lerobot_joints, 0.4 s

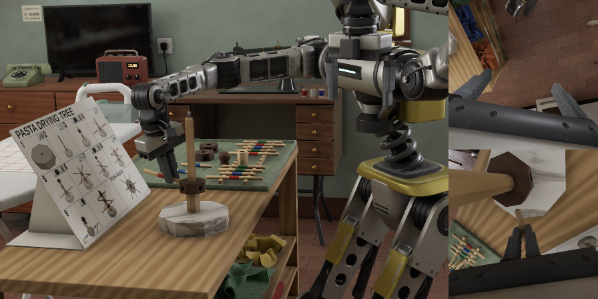R joints 89 4 -94 38 -83 101 -73, 544 -90 905, -25 -8 -97, 92 29 -26, 9. L joints 5 118 23 114 -53 101 -122, 300 345 1135, 0 0 -100, -42 91 0, 110. Torso joints 376. Base. Camera 1076 1549 1391, -37 -90 -24, -92 39 -4
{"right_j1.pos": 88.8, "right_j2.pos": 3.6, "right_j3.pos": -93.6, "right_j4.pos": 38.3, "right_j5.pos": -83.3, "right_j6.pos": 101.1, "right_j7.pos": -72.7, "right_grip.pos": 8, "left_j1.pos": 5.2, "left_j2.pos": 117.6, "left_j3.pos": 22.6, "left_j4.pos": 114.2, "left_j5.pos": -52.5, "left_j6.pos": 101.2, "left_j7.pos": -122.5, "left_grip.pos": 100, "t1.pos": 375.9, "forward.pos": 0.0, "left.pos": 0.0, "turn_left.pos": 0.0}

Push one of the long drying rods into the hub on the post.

{"right_j1.pos": 88.7, "right_j2.pos": 3.1, "right_j3.pos": -93.5, "right_j4.pos": 38.7, "right_j5.pos": -83.2, "right_j6.pos": 101.1, "right_j7.pos": -71.7, "right_grip.pos": 0, "left_j1.pos": 5.2, "left_j2.pos": 117.6, "left_j3.pos": 22.6, "left_j4.pos": 114.2, "left_j5.pos": -52.5, "left_j6.pos": 101.2, "left_j7.pos": -122.4, "left_grip.pos": 100, "t1.pos": 375.9, "forward.pos": 0.0, "left.pos": 0.0, "turn_left.pos": 0.0}
